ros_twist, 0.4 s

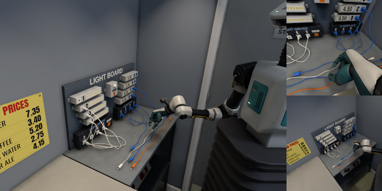R 404 -369 96, 40 29 -87, 45 -89 -10, 13, tips 15 27 124, 15 67 126, 7 43 74, -10 40 66, -22 39 60. Base. Camera 556 630 701, -8 -92 -38, -100 6 6

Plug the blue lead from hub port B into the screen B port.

twist: {linear: {x: 0.113, y: 0.080, z: -0.030}, angular: {x: 0.05, y: -0.12, z: 0.64}}
gripper: {position: 0.013}
thumb: {thumb_x: 0.000, thumb_y: 0.000, thumb_z: 0.000}
index: {index_x: 0.000, index_y: 0.000, index_z: 0.000}
middle: {middle_x: 0.000, middle_y: 0.000, middle_z: 0.000}
ring: {ring_x: 0.000, ring_y: 0.000, ring_z: 0.000}
little: {little_x: 0.000, little_y: 0.000, little_z: 0.000}
cmd_vel: {linear: {x: 0.000, y: 0.000}, angular: {z: 0.000}}
